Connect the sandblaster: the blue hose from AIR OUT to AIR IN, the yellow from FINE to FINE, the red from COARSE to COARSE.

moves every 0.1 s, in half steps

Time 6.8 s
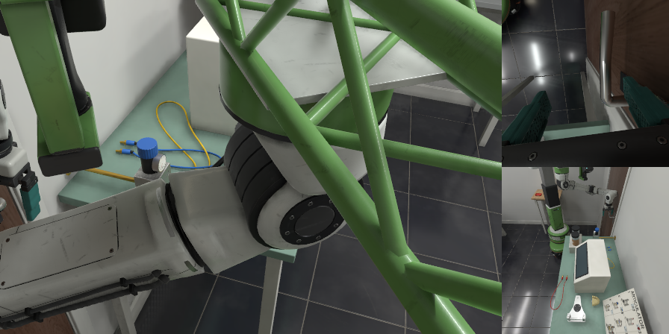C542 R396656384490599493402491517094e426606310

hold
R506488498e497488495
R514470496e492468491
R525454491e488444481
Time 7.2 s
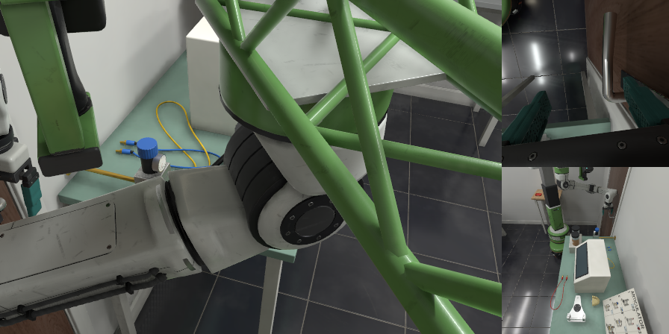C542 R398652384489599493402491517094e425603309

R539446487500500500460e491442478
R553446483500500500460e494438471
R569452478500500500460e498446471
R575458476499500498460e500446469
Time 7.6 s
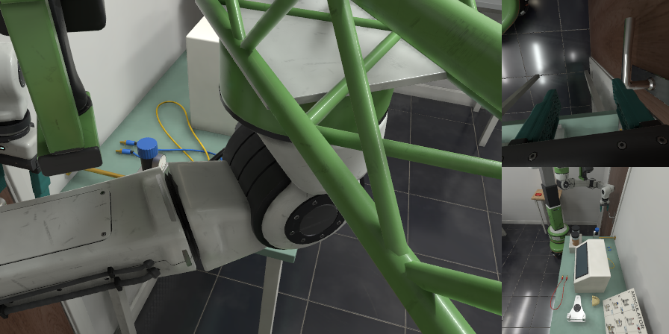C542 R410641380489599493402490517063e424590303

R576462478501500497461e502450473
R565468480e503462482
R551474484
R531484490
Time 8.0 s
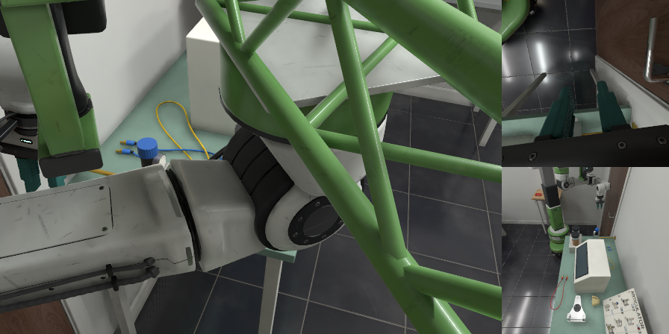C542 R423635376489599493402491517028e424582298

hold
hold
R500500500
R501500502
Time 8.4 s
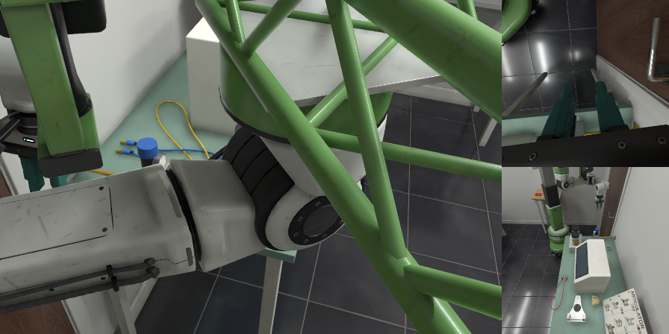C542 R423634376490599493402491517028e425582298

R503500512502502499500
R506502529504504500500
R510506550509506499500
R517508568513508499500
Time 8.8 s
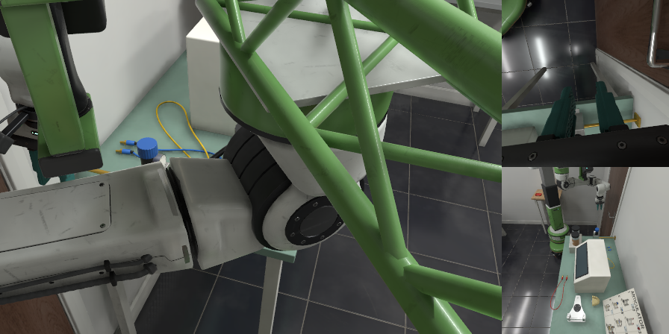C542 R425635384490600498402491520028e423584302

R524510587517510497500
R533510602519512497500
R544512614521514496500e495546579
R555512621521518496500e499548588
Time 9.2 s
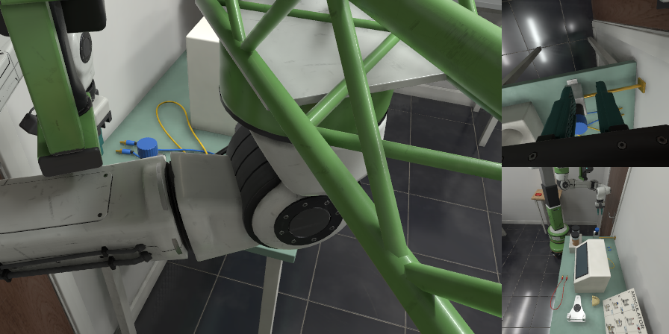C542 R433638406494599512404491528028e421591316

R566512627521522496500e503540595
R578510624519530500500e508530603
R587506615514538508500e512518606
R593502602509548518500e516500613
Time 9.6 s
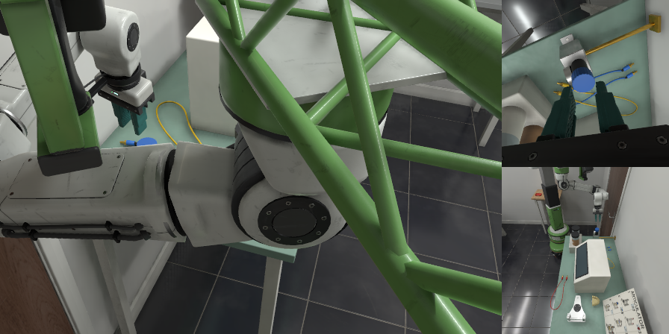C542 R449640432496597524414484549028e423597338

R595496587504562528500e519478613
R594490571500574540500e523458611
R591482554494582551500e528440608
R583476542490584556500e536428605
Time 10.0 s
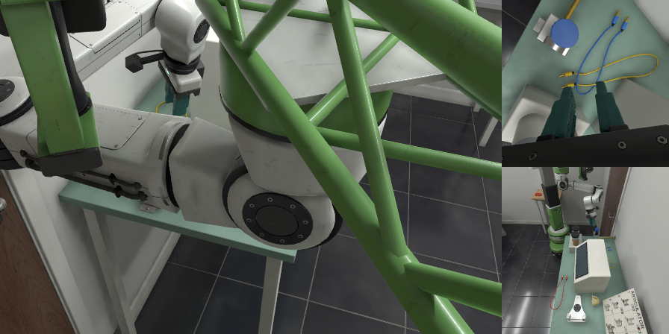C542 R468637446480594528461466586028e427589362

R576470535488584560500e544422600
R570466529487580562500e552424595
R566462527488574560500
R562462523487566555500
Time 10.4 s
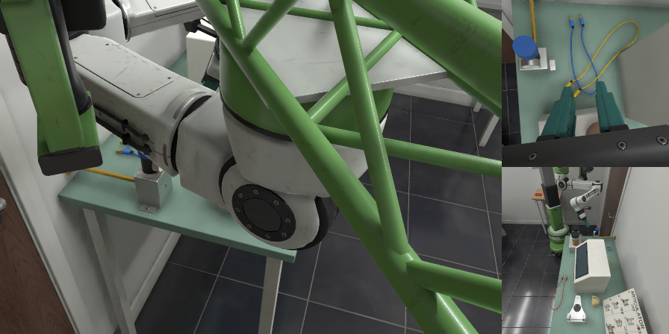C542 R483630452459583537529473592028e438573382

R554460518490556551500
R548462517493548545500
R542466514493540538500
R534472509496530531500
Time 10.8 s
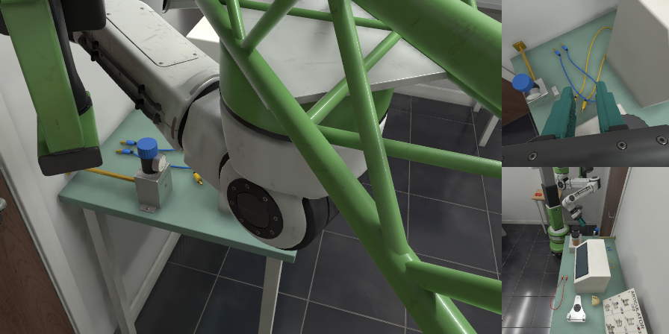C542 R493623456449571548563493577028e449561393

R526478507498522523500
R517486504499514513500
R506494501499506506500
R502498499
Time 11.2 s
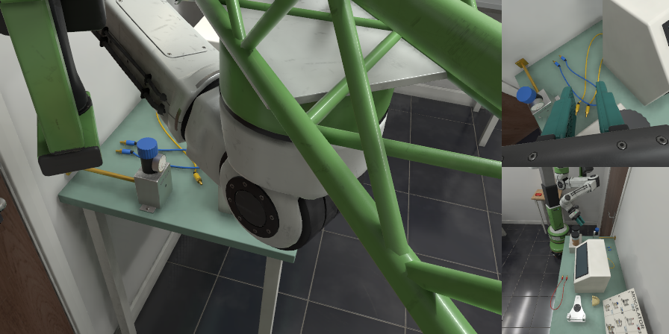C542 R496620456447567552570500571028e453557396

hold
hold
hold
B500497502
R500500500 B500492507
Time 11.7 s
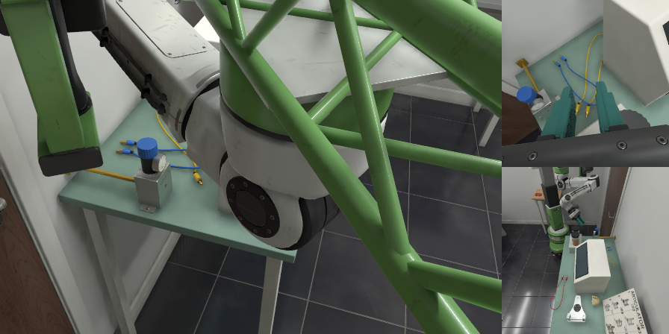C542 R495620457447567552570500572028e454557396

B501485512
B501477518
B501469524
B502463529
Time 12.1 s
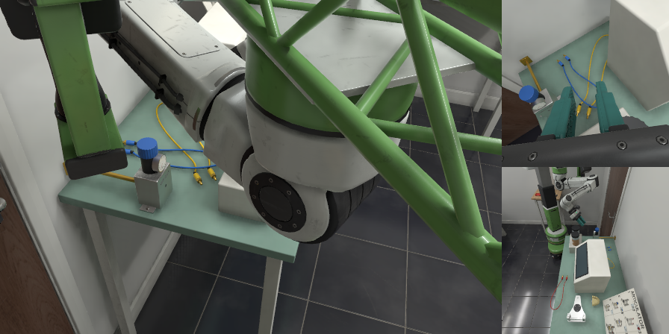C542 R493620458444567548565500576028e455557395

B502457534
B502452538
B503447542
B504443545
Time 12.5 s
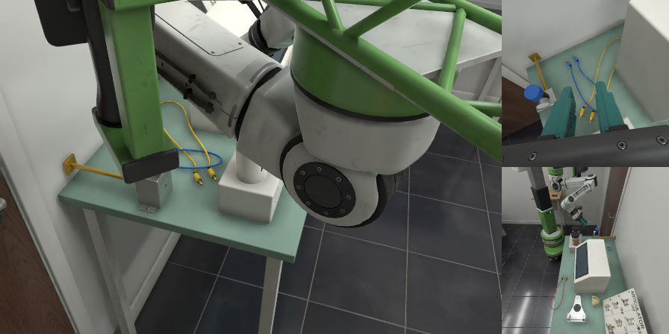C542 R488620459438567541555500584028e458557392

B504440547
B503438548
B504437549
B504436550
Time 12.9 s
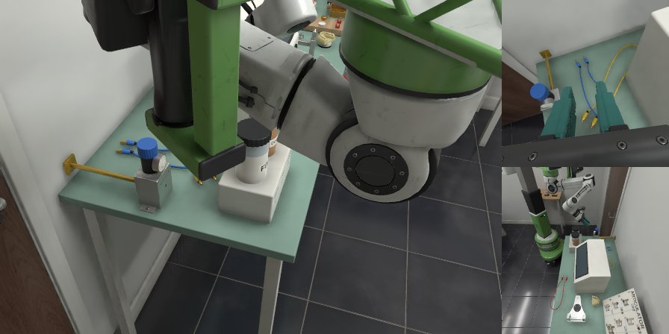C542 R482620461433567531542500591028e462557390

B504437549
B504439547
B504442546
B503446543
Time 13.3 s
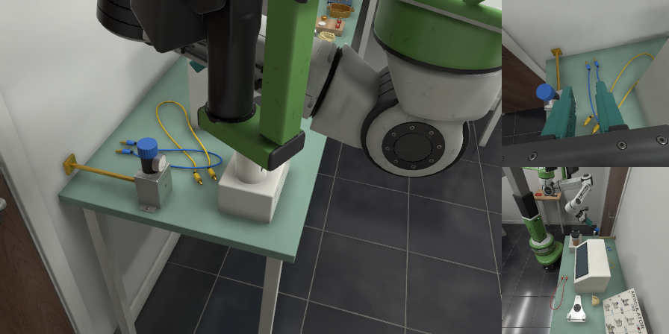C542 R476620462429567521528500596028e467557388

B502450539
B502455535
B502461531
B502467526
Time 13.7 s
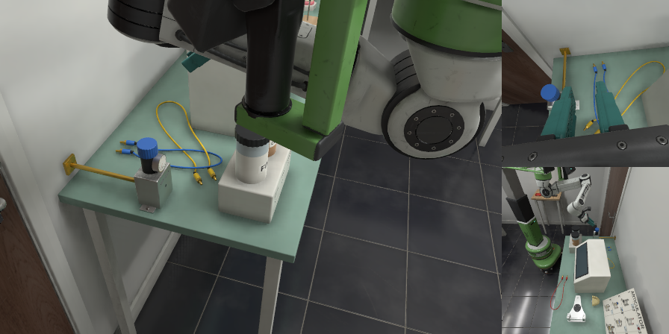C542 R472620461427567513518500598028e471557388

B501474520
B501481514
B501489509
hold
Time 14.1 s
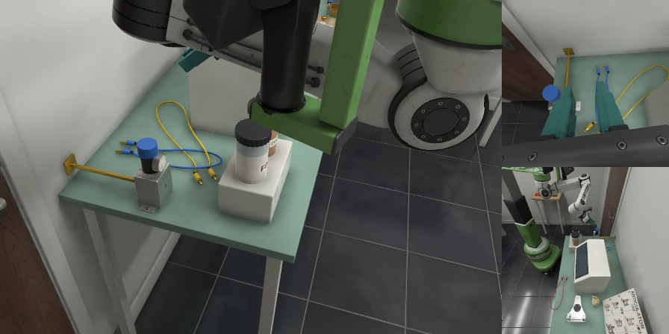C542 R470621461427567510514500599028e472557387

hold
hold
hold
R489520502
